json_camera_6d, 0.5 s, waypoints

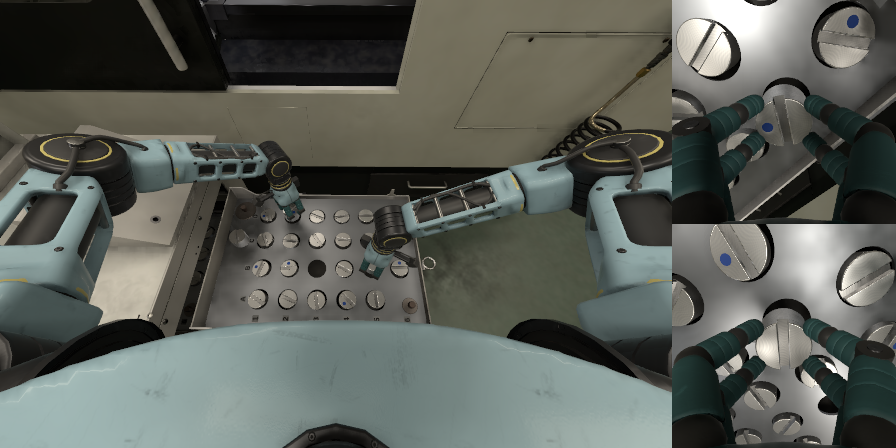R 111 109 641, 0 47 88, -48 77 -41, 31, tips 18 -24 131, 19 23 131, -19 25 131, -19 -25 131. L -148 -48 724, 0 46 89, -60 -71 37, 31, tips 19 24 130, 19 -24 130, -19 -25 131, -19 25 131. Base. Head 0 62. Camera 698, 0 -47 -88
{"right": {"position": [0.111, 0.109, 0.641], "rotation": [0.876, 0.428, -0.224, -0.483, 0.773, -0.412], "gripper": 0.031, "thumb": [0.018, -0.024, 0.131], "index": [0.019, 0.023, 0.131], "middle": [-0.019, 0.025, 0.131], "ring": [-0.019, -0.025, 0.131]}, "left": {"position": [-0.148, -0.048, 0.724], "rotation": [-0.799, 0.532, -0.280, -0.601, -0.708, 0.370], "gripper": 0.031, "thumb": [0.019, 0.024, 0.130], "index": [0.019, -0.024, 0.130], "middle": [-0.019, -0.025, 0.131], "ring": [-0.019, 0.025, 0.131]}, "base": [0.000, 0.000, 0.000], "head": [0.000, 1.083]}

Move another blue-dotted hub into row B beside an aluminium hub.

{"right": {"position": [0.163, -0.002, 0.690], "rotation": [0.941, 0.301, -0.156, -0.339, 0.831, -0.441], "gripper": 0.016, "thumb": [0.018, -0.017, 0.129], "index": [0.019, 0.011, 0.127], "middle": [-0.019, 0.013, 0.128], "ring": [-0.019, -0.013, 0.127]}, "left": {"position": [-0.087, 0.056, 0.660], "rotation": [-0.087, 0.880, -0.467, -0.996, -0.076, 0.042], "gripper": 0.017, "thumb": [0.019, 0.018, 0.129], "index": [0.019, -0.014, 0.128], "middle": [-0.019, -0.015, 0.128], "ring": [-0.019, 0.015, 0.128]}, "base": [0.000, 0.000, 0.000], "head": [0.000, 1.074]}
